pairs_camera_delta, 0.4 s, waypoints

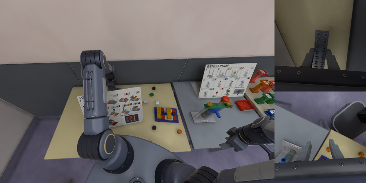R 452 260 534, 0 59 81, -83 45 -33, 46. L -211 -27 946, 0 59 81, 11 -80 59, 31. Base. Camera 828, 0 -59 -81

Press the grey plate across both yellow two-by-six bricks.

R: position x=+0 y=+0 z=+0 rotation rx=+0.0 ry=-0.1 rz=+0.1 | L: position x=+150 y=-13 z=-17 rotation rx=-0.1 ry=-0.3 rz=-0.4 grip=-10 | base forward=+0 left=+0 turn_left=+0.0
